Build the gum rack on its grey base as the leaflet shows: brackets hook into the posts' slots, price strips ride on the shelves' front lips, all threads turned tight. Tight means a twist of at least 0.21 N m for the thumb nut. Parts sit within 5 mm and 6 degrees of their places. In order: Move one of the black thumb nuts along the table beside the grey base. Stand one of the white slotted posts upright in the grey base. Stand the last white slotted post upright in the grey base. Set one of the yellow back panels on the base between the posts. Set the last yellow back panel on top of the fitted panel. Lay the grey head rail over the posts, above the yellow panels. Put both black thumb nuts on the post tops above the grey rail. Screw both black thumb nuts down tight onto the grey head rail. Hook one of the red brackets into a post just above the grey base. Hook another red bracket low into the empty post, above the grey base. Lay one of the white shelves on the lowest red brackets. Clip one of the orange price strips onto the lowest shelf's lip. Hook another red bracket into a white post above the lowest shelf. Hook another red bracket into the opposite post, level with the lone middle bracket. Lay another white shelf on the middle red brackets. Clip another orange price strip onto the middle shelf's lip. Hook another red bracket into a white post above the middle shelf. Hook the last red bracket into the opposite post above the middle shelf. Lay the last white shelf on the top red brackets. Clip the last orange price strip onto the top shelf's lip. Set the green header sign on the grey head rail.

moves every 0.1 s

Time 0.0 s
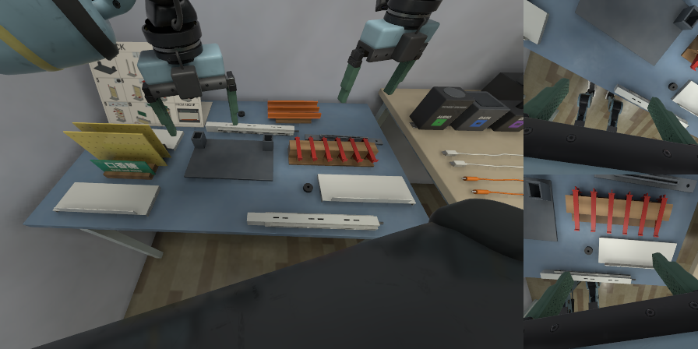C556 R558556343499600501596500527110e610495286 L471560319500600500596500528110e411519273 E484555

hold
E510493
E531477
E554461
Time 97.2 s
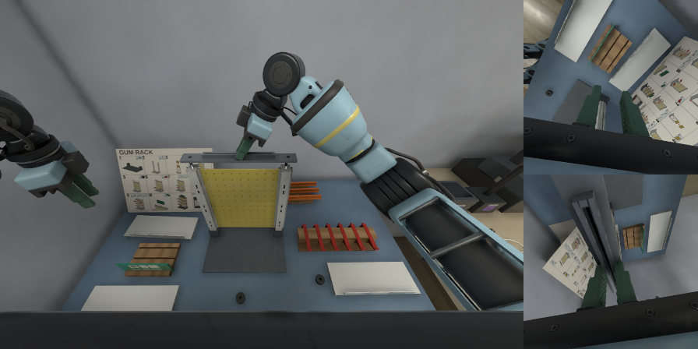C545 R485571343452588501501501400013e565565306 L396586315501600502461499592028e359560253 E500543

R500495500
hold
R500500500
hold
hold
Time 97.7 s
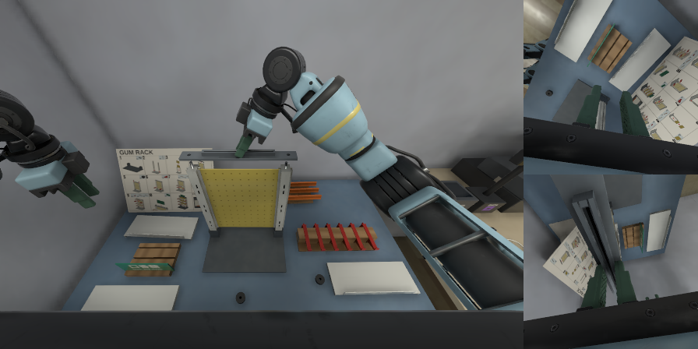C545 R485570343452588501501501400013e565564306 L396586315501600502461499592028e359560253 E500543

R498501500
R496502500499500500500
R497505500
R499508500499500500500
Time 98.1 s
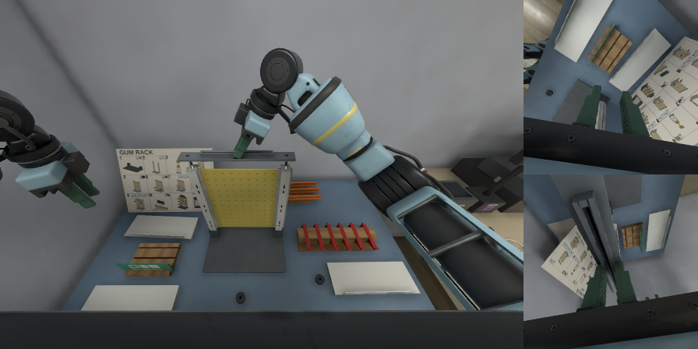C545 R483571343452588500501500400013e564564306 L396586316501600502461499592028e359560253 E500543

R500509500
R501508500
R501508500
R500508500
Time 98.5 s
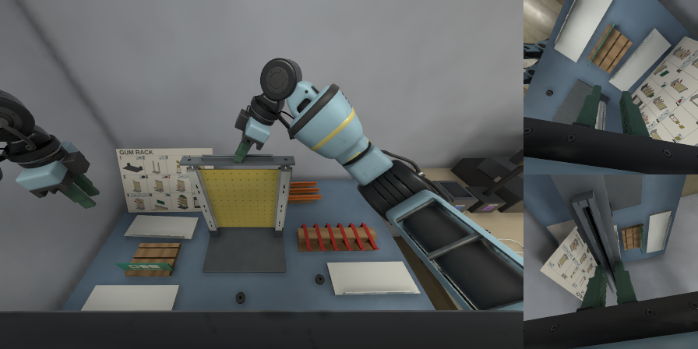C545 R484574343452588499501500400013e564567306 L396586316501600502461499592028e359560253 E500543

R500509500e503503500
R500509500e504503500
R500508500
R500506499
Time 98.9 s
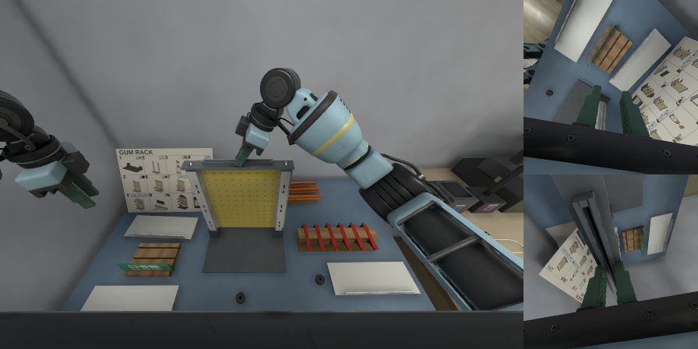C545 R483578343452588499501500400013e565568305 L396586315501600502461499592028e359560253 E500543

hold
R500501500
hold
R500500500
R500501500500500500520 L500501500500500500522
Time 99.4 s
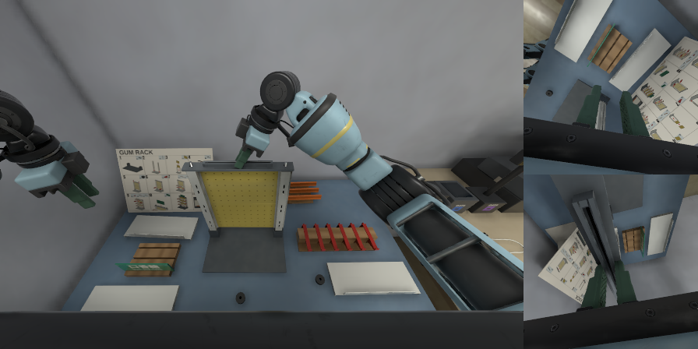C545 R483579343452588499501500400013e565569305 L396586315501600502461499592028e359560253 E500543

hold
hold
L500500500
R501498500 L502502499
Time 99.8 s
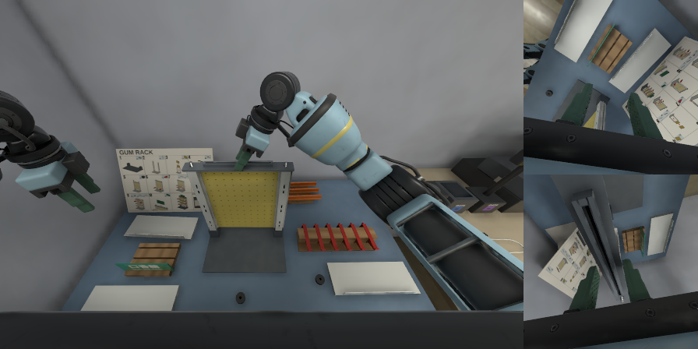C545 R483579343452588499501500400033e565569305 L396586315501600502461499592050e359560253 E500543

R506488500 L512511495500501500500e499497498
R513477500 L523521491499503500500e499499498
R522472495501500500500 L531529488499504500500
R531472488502500501500 L537534486500505500500
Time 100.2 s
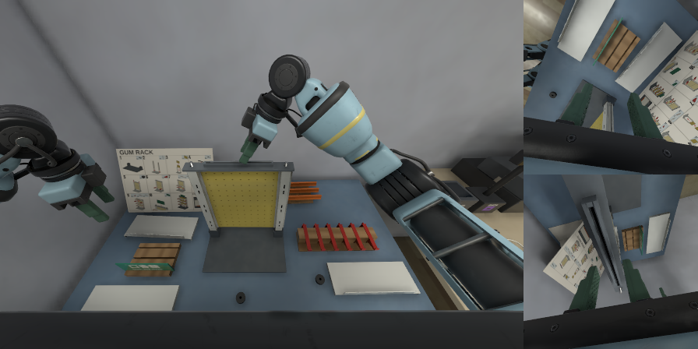C545 R489571342452588500500501400033e569565306 L405594312501600501464499593050e360561253 E500543

R539481481e538496496 L539535485500505500500
R544489477501499501500e548497492 L540535485500505500500
R547497476501499501500e554498486 L539535485500505500500
R549503477501499501500e555501481 L539535485500505500500
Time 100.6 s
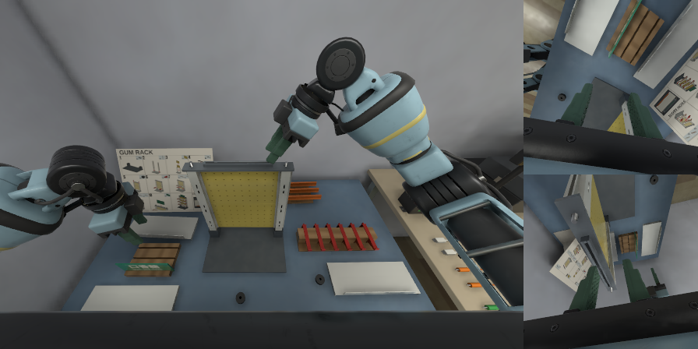C545 R507565333451587503501504400033e588564302 L422610306500600501472499596050e363570257 E500543

R548510479e551507476 L539534486500505500500
R547517481500499501500 L539535485499505500500
R547522483 L539534485500505500500
R545527486 L539534485500504500500
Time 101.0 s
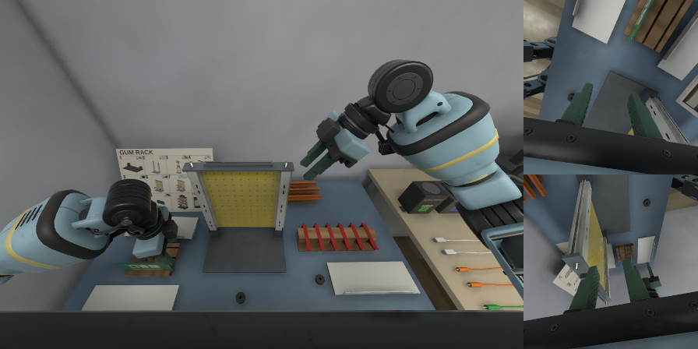C545 R525570326449586504502505400033e609569290 L437623300500600500478500598050e371582264 E500543

R542531488500500500500 L540534485500505500500
R539535490500500501500 L539534486500505500500
R536539491 L539534486500505500500
R534541492 L539534485500505500500
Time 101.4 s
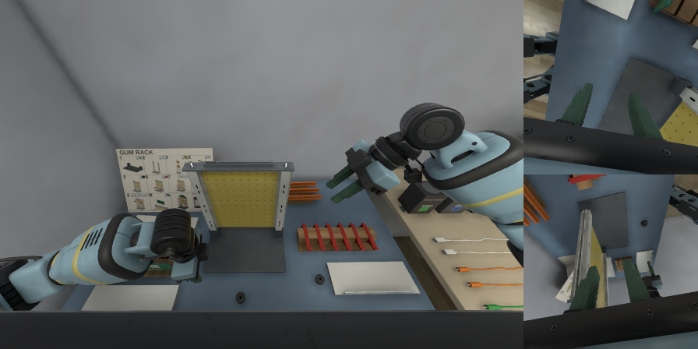C545 R545587320448586504501505400033e625576273 L456640293500600500486500599050e384595269 E500543

R533541492499499501500e521512462 L539534485500505500500
R532539491 L540535485499505500500
R528530491 L538535486500504500500
R523519492 L535534487500504499500
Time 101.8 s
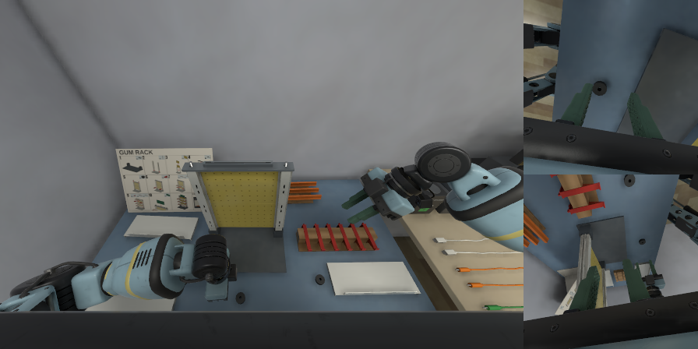C545 R559602316448585503502505400033e633578257 L473655286499600499493500600050e399606270 E500543

R513510494 L526532490500504499500
R505503498 L517527494500503500500
L507515498500502500500
L502505499
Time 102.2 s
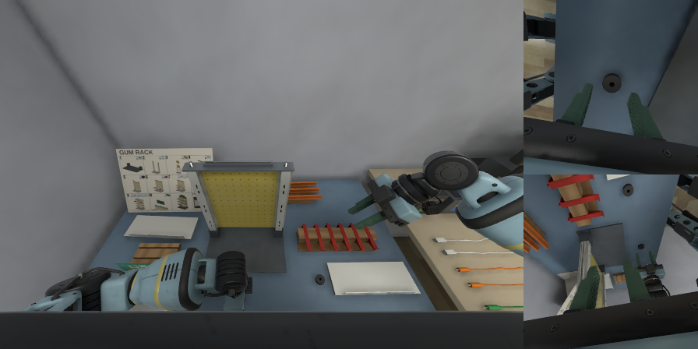C545 R562605315448585503502505400033e636577253 L481667283499600499498501600050e406611270 E500543

hold
hold
L500502500500503500500
L500505501500507500500
